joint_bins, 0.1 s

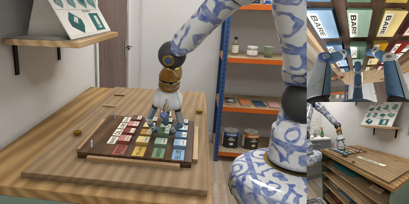R joints -51 23 -63 128 3 34 19, 421 -109 66, 8 -34 -94, 86 -46 24, 37, tips 0 -27 147, 24 15 146, -20 11 145. Torso joints 544. Base. Camera 338 812 418, 12 -95 -28, -99 -14 3

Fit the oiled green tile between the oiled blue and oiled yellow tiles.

137 129 134 123 132 134 122 39 128 128 128 128 128 128 128 128 128 128 128 128 128
